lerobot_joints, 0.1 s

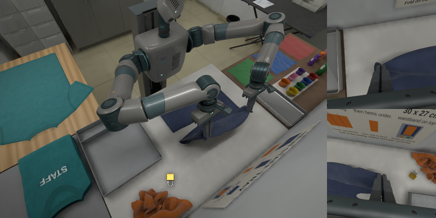R joints 114 34 -88 106 -86 93 -109, 625 -147 1033, 34 0 -94, 0 -100 0, 3. L joints 118 44 -112 114 -90 73 -112, 620 231 905, 31 0 -95, -1 -100 0, 3. Torso joints 543. Base. Camera 744 -474 1715, -43 30 -85, 56 83 1
{"right_j1.pos": 114.2, "right_j2.pos": 34.4, "right_j3.pos": -88.2, "right_j4.pos": 105.5, "right_j5.pos": -85.6, "right_j6.pos": 93.1, "right_j7.pos": -108.5, "right_grip.pos": 3, "left_j1.pos": 117.9, "left_j2.pos": 44.5, "left_j3.pos": -112.4, "left_j4.pos": 114.4, "left_j5.pos": -90.0, "left_j6.pos": 73.1, "left_j7.pos": -111.9, "left_grip.pos": 2, "t1.pos": 543.5, "forward.pos": 0.0, "left.pos": 0.0, "turn_left.pos": 0.0}

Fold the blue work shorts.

{"right_j1.pos": 115.6, "right_j2.pos": 35.6, "right_j3.pos": -87.8, "right_j4.pos": 109.0, "right_j5.pos": -90.0, "right_j6.pos": 91.6, "right_j7.pos": -106.3, "right_grip.pos": 1, "left_j1.pos": 118.3, "left_j2.pos": 46.3, "left_j3.pos": -114.1, "left_j4.pos": 120.5, "left_j5.pos": -101.3, "left_j6.pos": 69.4, "left_j7.pos": -104.4, "left_grip.pos": 1, "t1.pos": 543.4, "forward.pos": -0.2, "left.pos": -0.2, "turn_left.pos": 0.0}
